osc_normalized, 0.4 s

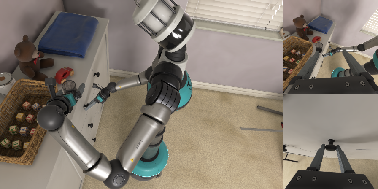R 454 -42 92, 63 40 -66, 12 -89 -43, 38. L 366 185 585, 22 -82 -52, -86 -41 29, 80. Camera 58 597 1199, 5 -61 -79, -97 -22 10

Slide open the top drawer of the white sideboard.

[-0.113, -0.013, 0.000, 0.000, 0.000, 0.000, 0.29, 0.000, 0.000, 0.000, 0.000, 0.000, 0.000, -1.00]
